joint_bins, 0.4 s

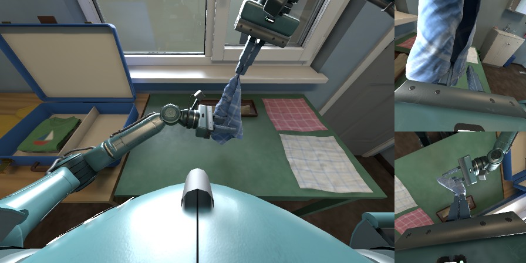R joints 110 37 -86 92 -65 93 69, 462 -113 1096, 0 26 -97, 17 95 26, 2. L joints 44 21 -58 94 105 -42 -58, 434 -117 908, -3 -97 -22, -100 3 0, 32. Torso joints 342. Base. Head 0 50. Camera 107 0 1266, 65 0 -76, 0 -100 0

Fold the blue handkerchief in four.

128 128 128 128 128 128 128 0 125 127 128 125 129 128 123 74 128 128 128 128 128 128
